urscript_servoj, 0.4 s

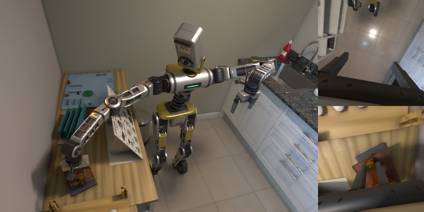R joints 95 71 -110 28 -76 85 -41, 360 -708 125, 0 0 -100, -4 -100 0, 24. L joints 130 45 -100 108 -57 99 -116, 364 173 343, 0 0 -100, 0 100 0, 110. Torso joints 480. Base. Camera 949 -608 1047, -68 32 -66, 36 93 8
servoj([1.6571, 1.2375, -1.9181, 0.4961, -1.3222, 1.4748, -0.7178]) # right
rq_move(198) # right
servoj([2.2759, 0.7840, -1.7477, 1.8925, -0.9992, 1.7254, -2.0315]) # left
rq_move(0) # left
set_torso([0.480])
set_base([0.000, 0.000, 0.0000])

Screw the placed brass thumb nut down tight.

servoj([1.7133, 1.2427, -2.0305, 0.5184, -1.2625, 1.4476, 0.1960]) # right
rq_move(205) # right
servoj([2.2742, 0.7833, -1.7458, 1.8927, -0.9999, 1.7261, -2.0302]) # left
set_base([0.000, 0.000, 0.0003])
